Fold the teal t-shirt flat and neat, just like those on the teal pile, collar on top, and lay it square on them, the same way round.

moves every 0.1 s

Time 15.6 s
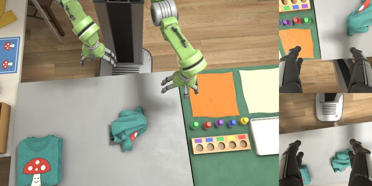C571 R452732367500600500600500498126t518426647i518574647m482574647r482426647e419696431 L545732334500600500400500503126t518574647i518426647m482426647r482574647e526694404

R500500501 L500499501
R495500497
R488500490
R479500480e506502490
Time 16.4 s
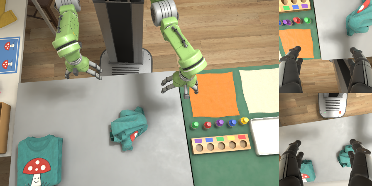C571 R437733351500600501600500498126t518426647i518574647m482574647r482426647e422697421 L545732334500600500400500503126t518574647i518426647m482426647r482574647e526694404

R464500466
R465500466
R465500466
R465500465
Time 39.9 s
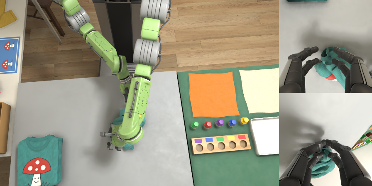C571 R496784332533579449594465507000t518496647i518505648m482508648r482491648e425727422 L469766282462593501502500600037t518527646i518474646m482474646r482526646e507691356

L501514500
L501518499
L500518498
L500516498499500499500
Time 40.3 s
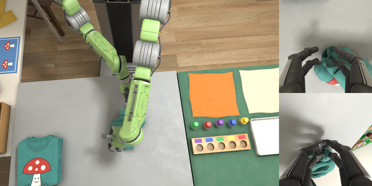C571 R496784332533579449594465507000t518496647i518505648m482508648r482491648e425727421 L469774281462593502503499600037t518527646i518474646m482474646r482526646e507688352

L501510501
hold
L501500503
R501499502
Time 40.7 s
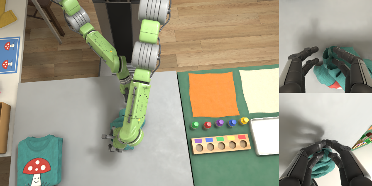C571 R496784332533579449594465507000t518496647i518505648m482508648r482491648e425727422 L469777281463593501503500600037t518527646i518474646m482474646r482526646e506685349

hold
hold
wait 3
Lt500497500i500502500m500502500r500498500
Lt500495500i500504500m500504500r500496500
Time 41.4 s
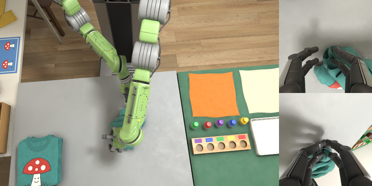C571 R497784332533579449594465507000t518496647i518505648m482508648r482491648e425727422 L470777281463593501503500600037t518527646i518474646m482474646r482526646e506684349

hold
Lt500495500i500504500m500504500r500496500
Lt500495500i500504500m500504500r500496500
Li500504500m500504500r500496500
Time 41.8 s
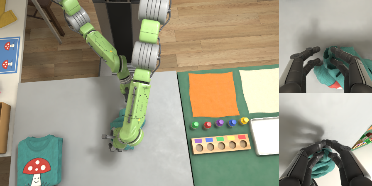C571 R497784332533579449594465507000t518496647i518505648m482508648r482491648e425727421 L470777281463593501503500600025t518519646i518479646m482479646r482521646e506684349

Lt500496500i500504500m500504500r500496500
Lt500496500i500504500m500504500r500496500
Lt500496500i500504500m500504500r500496500
Lt500496500i500504500m500504500r500496500
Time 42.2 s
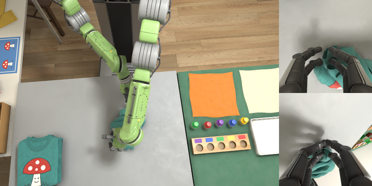C571 R497784332533579449594465507000t518496647i518505648m482508648r482491648e425727421 L470777281463593501503500600015t518514646i518483646m482483646r482517646e506684349

Lt500496500i500504500m500504500r500496500
Lt500496500i500504500m500504500r500496500
Lt500496500i500504500m500504500r500496500
Lt500496500i500504500m500504500r500496500
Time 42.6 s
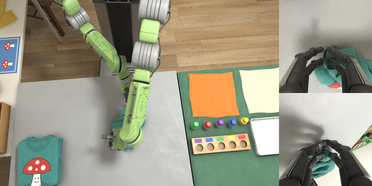C571 R497784332533579449594465507000t518496647i518505648m482508648r482491648e425727421 L470777281463593501503500600005t518509646i518488646m482488646r482512646e506684349

Lt500496500i500504500m500504500r500496500
Lt500496500i500504500m500504500r500496500
Lt500496500i500504500m500504500r500496500
Lt500495500i500504500m500504500r500496500
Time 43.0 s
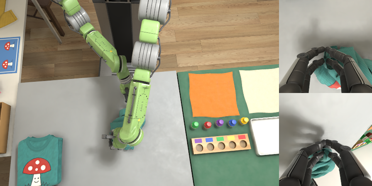C571 R497784332533579449594465507000t518496647i518505648m482508648r482491648e425727421 L470777281463593501503500600000t518505647i518491646m482491646r482509646e506684349

Lt500495500i500505500m500505500r500495500
Li500506500m500506500r500494500
Li500508499m500507499r500493499
Lt500496498i500505498m500505498r500495498
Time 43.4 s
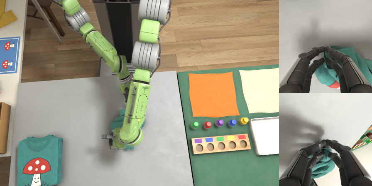C571 R497784332533579449594465507000t518496647i518505648m482508648r482491648e425727421 L470777281463593501503500600000t518504648i518491649m482492649r482508649e506684349

Lt500487493i500518491m500518491r500482491
Lt500476486i500532480m500533480r500468480
Lt500468478i500544466m500545466r500456466
Lt500467476i500545464m500546463r500454463
hold
Lm500546463
Lt500469477
hold
hold
hold
hold
hold
hold
hold
hold
hold
hold
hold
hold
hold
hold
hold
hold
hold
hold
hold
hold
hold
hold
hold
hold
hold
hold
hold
Lm500546464
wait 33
R495494503500498501500 L502492502500500501500e504519512
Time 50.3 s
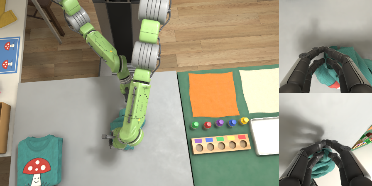C571 R497784332533580449594465507000t518496647i518505648m482508648r482491648e425727421 L470776281463593501503500600000t518501647i518492648m482493648r482508648e506684349

R490487505500497503500 L505484503e507531518
R485480508500495506500 L509475505500500502500
R482474509499494508500 L511468505500500503500
R480473509500494509500 L513467505500500503500
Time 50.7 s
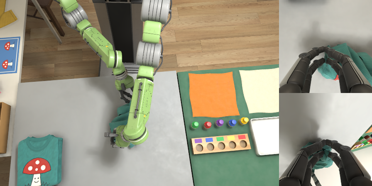C571 R491776334531582451595472513000t518496647i518505648m482508648r482491648e422726425 L473767282461592500502500600000t518501647i518492648m482493648r482508648e510696357

R479472507500494509500 L514468505500500503500
R478473504499493508500 L515471505500500503500
R477474501498493507500 L517472506498500503500
R477474501498493506500 L519473507497500503500
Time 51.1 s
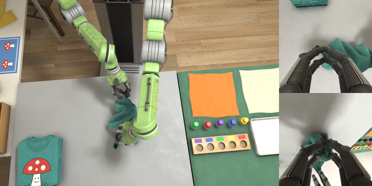C571 R480764336526584453596484524000t518496647i518505648m482507648r482491648e420724428 L480753284456590498502503600000t518501647i518492648m482493648r482508648e514700361

R476474501498492506500 L520474508497500502500
R475474500497492505500 L522475508496499502500
R475474499497492505500 L523476509496499503500
R475474499497492506500 L524477510496500503500
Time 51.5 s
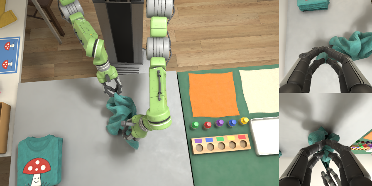C571 R471754336526584453593491535000t518496647i518505648m482507648r482491648e419722431 L488744286454588493500509600000t518501647i518492648m482493648r482508648e519704367

R475474499497492506500 L525477510496500503500
R476474499497492505500 L524477511497499502500e512505510
R476474498498492505500 L524477511497499502500e511505508
R477474498498492506500 L522477511496499503500
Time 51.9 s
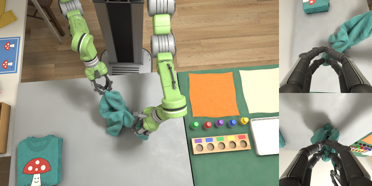C571 R459741335525585453588501548000t518496647i518505648m482507648r482491648e419720432 L500733291450586486498515599000t518501647i518492648m482492648r482508648e524706372

R478474498497492506500 L521477512496499503500
R479474498496492505500 L519477512496499502500
R479473497495492505500 L518476512495498502500
R480473494494492505500 L517476513495497503500
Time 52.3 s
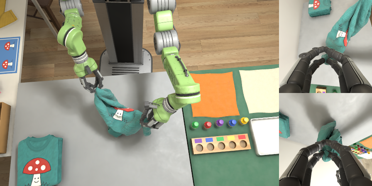C571 R450730334524583451581510557000t518496647i518505648m482507648r482491648e421717430 L508723295448582478495522597000t518501647i518492648m482492648r482508648e528706376

R480472492493492505500 L517476514495497503500
R481472490493492505500 L517476514495497502500
R481472488493492505500 L516476515494497502500
R481472487493493505500 L515476515494497502500
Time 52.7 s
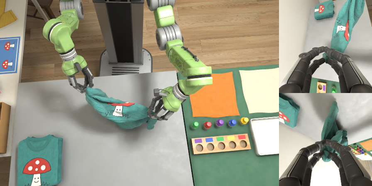C571 R443720329525580446574520564000t518496647i518505648m482507648r482491648e422715425 L515714300446579470490529595000t518501647i518492648m482492648r482508648e531706382

R482471487493493505500 L515476515495497503500
R484471487493492505500 L514476514495497503500
R485470487493492505500 L512475513495497502500
R487469488493492504500 L510474512494497502500
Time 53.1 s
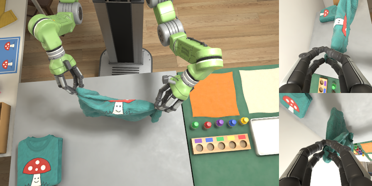C571 R435706322526576441563533570000t518496647i518505648m482507648r482491648e421711417 L521703306445573460484537591000t518501647i518492648m482492648r482508648e534705387

R489470490493493504500 L509473511494497502500
R490469492492495504500 L509473510494497503500
R491468492491496503500 L508472509494497504500e507496503
R492468493491497502500 L507471508494496504500e507497500
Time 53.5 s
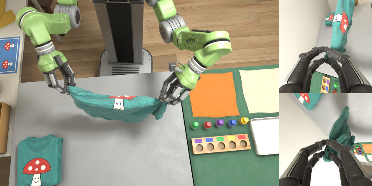C571 R432694319527571435556543571000t518496647i518505648m482507648r482491648e420707410 L525693309444568452478544587000t518501647i518492648m482492648r482508648e536703390

R493467493491497502500 L506470507494496503500
R493467494491498502500e496490487 L505469507494497503500
R494466495491498502500e496488488 L505468507494497504500e503496501
R495465495491497502500 L504467507494497504500
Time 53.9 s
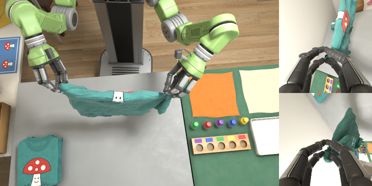C571 R429680315528563428552554567000t518496647i518505648m482507648r482491648e418703404 L527679312444560443471550582000t518501647i518492648m482492648r482508648e539701390

R496466495491497501500 L504469506494497503500
R497472496493498501500 L503473504495497503500
R498480498495499501500 L501481503496498502500
R499489500497499501500 L500490502498499501500
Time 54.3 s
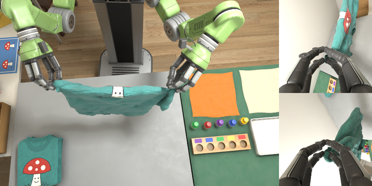C571 R428668313529556423548561563000t518496647i518505648m482507648r482491648e417700399 L528668313444553437466555576000t518501647i518492648m482492648r482507648e541698390

R499495501
hold
hold
hold
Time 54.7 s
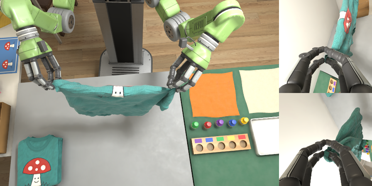C571 R428667313529556422548562562000t518496647i518505648m482507648r482491648e417699399 L529667313444553437465555576000t518501647i518492648m482492648r482508648e541698390

hold
hold
hold
hold
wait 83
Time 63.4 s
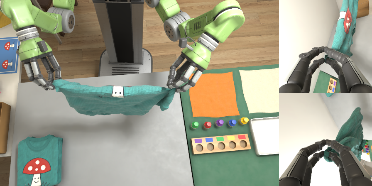C571 R428667313529556422548562562000t518496647i518505648m482507648r482492648e417699399 L529668313444553437465555576000t518501647i518492648m482492648r482508648e541698390

B498499501
B489495508
L499498502 B475489519
B461483528
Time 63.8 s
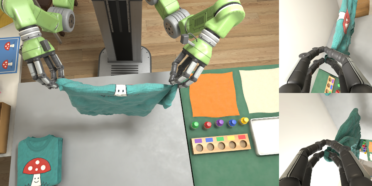C571 R431668316532557424545561565000t518496647i518505648m482507648r482491648e416699402 L531669319446553435463554576000t518501647i518492648m482492648r482508648e540698396

B454479533
B455479532
B464483526
B478491516
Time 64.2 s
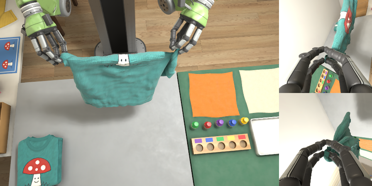C571 R432666335538555426540562567000t518496647i518505648m482507648r482492648e412699416 L532666347452552430457556571000t518501647i518492648m482492648r482507648e536698421

hold
hold
hold
hold
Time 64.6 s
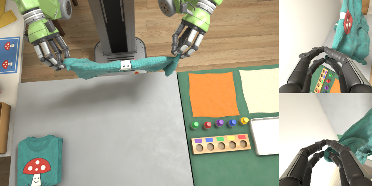C571 R434668331539556427539561568000t518496647i518505648m482507648r482492648e411699416 L534668343452553430456554572000t518501647i518492648m482492648r482507648e536698423

hold
hold
Rr500547464
hold
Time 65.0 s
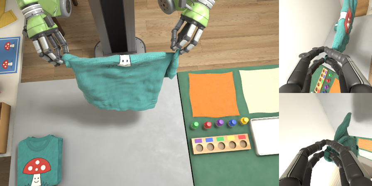C571 R433667334539555426540562568000t518496647i518505648m482507648r482492648e411699417 L533667347452553430456555571000t518501647i518492648m482492648r482507648e536698423

hold
hold
hold
hold
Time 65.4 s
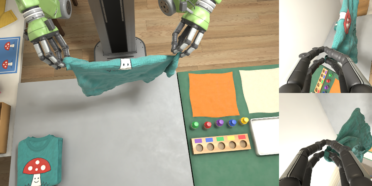C571 R434668332539556427539562568000t518496647i518505648m482507648r482492648e411699416 L533668345452553430456554572000t518501647i518492648m482492648r482507648e536698423

hold
R497503509500501501500 L498503508500500499500
R497510513501501503500 L497510510502499498500
R497518517502502504500 L496518514503499496500
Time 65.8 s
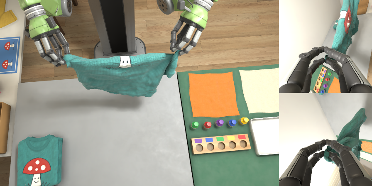C571 R433669335537557427539562568000t518496647i518505648m482508648r482492648e412700419 L533669347453554430457554572000t518501647i518492648m482492648r482507648e535699425

R497523521502502505500 L496523517504499495500
R496526523503502506500 L496526519504499495500
R496526523503503507500 L496526519504499495500
R497526522503503507500 L496526519504499495500
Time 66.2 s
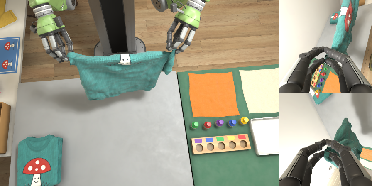C571 R431682345528563428536563569000t518496647i518505648m482508648r482492648e413705432 L531682356459562433459554574000t518501647i518492648m482492648r482508648e528704433

R498528520503502506500 L496527517504499495500
R498529518504502505500 L497528516505499495500
R498529517505502505500 L497529515505500496500e483507519
R498529516505501504500 L498530515505500496500e483503522
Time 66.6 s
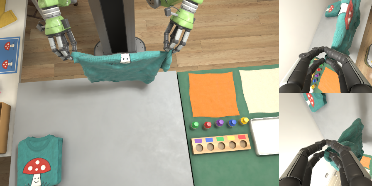C571 R431694353521569431533562572000t518496647i518505648m482508648r482492648e413709444 L530694362464569437462551577000t518501647i518492648m482492648r482508648e522708441

R498531515505500503500e499503514 L498531515506500496500e485506519
R498531514506500502500 L497531514506500497500
R498531513505500502500 L498530513505500497500
R499526510504500502500e497499522 L499525510504500498500
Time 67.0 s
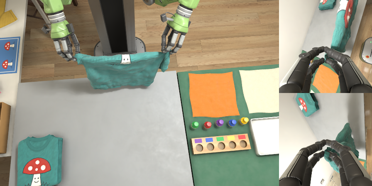C571 R430706358519574436531558576000t518496647i518505648m482508648r482492648e412713453 L530706367467574441464548580000t518501647i518492648m482492648r482508648e516712448

R500519507503501502500e497497516 L499519507504500498500
R500509504502500501500e499499506 L500510504e498501502
L500503502
R499499500500500500500
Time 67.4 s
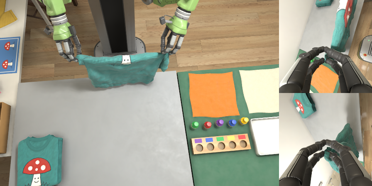C571 R430711360517577438530556577000t518496647i518505648m482508648r482492648e411712457 L530712369469577444465545582000t518501647i518492648m482492648r482508648e514714450

hold
hold
hold
hold
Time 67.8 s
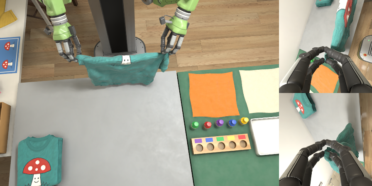C571 R430711359517577438530556577000t518496647i518505648m482508648r482492648e411712457 L530711369469577444465545582000t518501647i518492648m482492648r482508648e514714450

hold
hold
hold
R500500501
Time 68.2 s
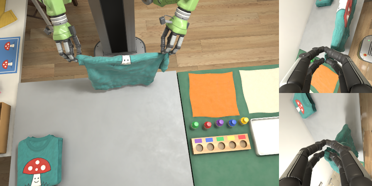C571 R430711359517577438530556577000t518496647i518505648m482508648r482492648e411712457 L530711369469577444465545582000t518501647i518492648m482492648r482508648e514714450

hold
hold
hold
hold
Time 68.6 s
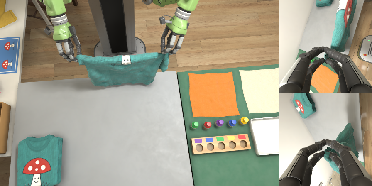C571 R430711359517577438530556577000t518496647i518505648m482508648r482492648e411712457 L530711369469577444465545582000t518501647i518492648m482492648r482508648e514714450

hold
hold
hold
hold
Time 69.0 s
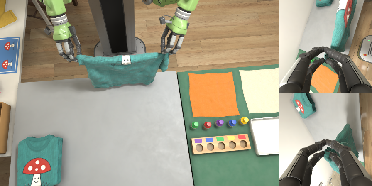C571 R430711359517577438530556577000t518496647i518505648m482508648r482492648e411712457 L530711369469577444465545582000t518501647i518492648m482492648r482508648e514714450

hold
hold
hold
hold
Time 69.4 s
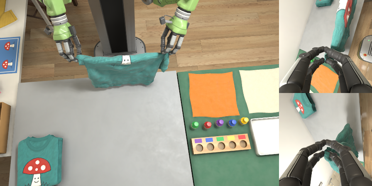C571 R430711359517577438530556577000t518496647i518505648m482508648r482492648e411712457 L530711369469577444465545582000t518501647i518492648m482492648r482508648e514714450

hold
hold
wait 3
R499505500501500501500 L500505500
R499512499 L499512499501500500500
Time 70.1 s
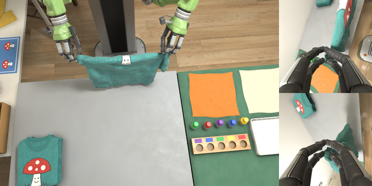C571 R430712359517577439530555578000t518496647i518505648m482508648r482492648e411713457 L530712369469577444465545582000t518501647i518492648m482492648r482508648e514714450

R500520496501501502500 L499519496502501499500
R500524494502501503500 L499524494502501498500
R500525490503501503500 L500525490503500498500
R501524486503501502500 L501523486503500498500
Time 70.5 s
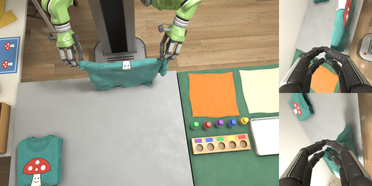C571 R430722356513579441529554579000t518496647i518505648m482508648r482492648e411715457 L530722366470579447466543584000t518501647i518492648m482492648r482508648e513718450

R502523483503501502500 L501522483503500498500
R502521481503500502500 L501522481502500499500
R502521482 L502521481502500499500
R501521482501501501500 L502520482
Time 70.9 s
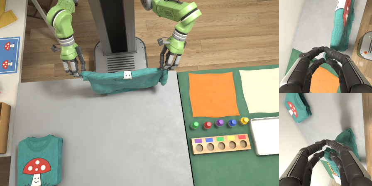C571 R431732348511582444528551581000t518496647i518505648m482508648r482492648e412717450 L530732358471582451467540586000t518501647i518492648m482492648r482508648e516720446

R501520482 L502519482
R501519482500500501500 L501519482500499499500
R502519481500500502500 L501519482501499499500
R502518481 L501519481501500499500
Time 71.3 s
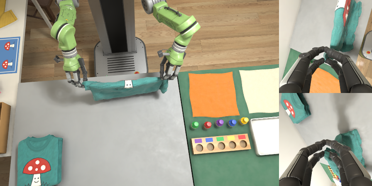C571 R431741340509583445528551582000t518496647i518505648m482508648r482492648e413719444 L531740350472583452467539586000t518501647i518492648m482492648r482508648e517722442

R502518480501501501500 L502519480
R501519480501501501500 L502518480500500499500
R502518480500500501500 L502518480
R502519480500500501500 L502518480500499499500
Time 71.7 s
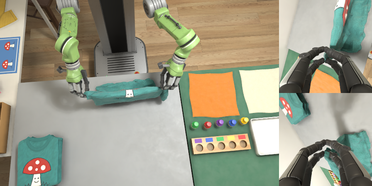C571 R432749331507584446527550582000t518496647i518505648m482508648r482492648e414720437 L532749341472584453468538587000t518501647i518492648m482492648r482508648e519722436

R501518480500500501500 L502518480501499499500
R501518480501500502500 L501518480
R502518480 L501518480500500499500
R502518480500501501500 L502518480500500499500
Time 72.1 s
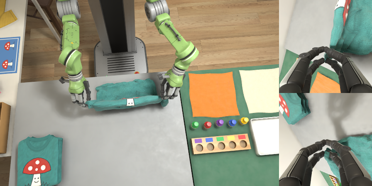C571 R433757322505585448526550583000t518496647i518505648m482508648r482492648e416721429 L533757331473585454468537587000t518501647i518492648m482492648r482508648e521722430

R502518480500501501500 L502518480
R502518481 L502518480501500499500
R502518481501500501500 L502518481
R501518480501500502500 L501517480
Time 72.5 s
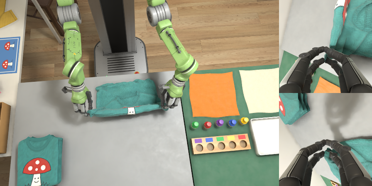C571 R434766313503586449526549583000t518496647i518505648m482508648r482492648e417720421 L534765322474585455469536588000t518501646i518492648m482492648r482508648e523720422

R501518480 L501518480
R502518480500501501500 L501518480500500499500
R502518480500501502500 L502517480501500499500
R502517480 L502517480
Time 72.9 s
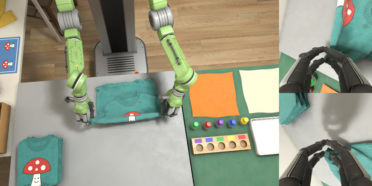C571 R435774303501586449526549583000t518496647i518505648m482508648r482492648e419718411 L534774313474586456469536588000t518501646i518492648m482492648r482508648e525717414

R501517479501500501500 L502517479
R501516478501500501500 L501516479
R502515478500501502500 L502515478500499499500
R502515479 L502515479
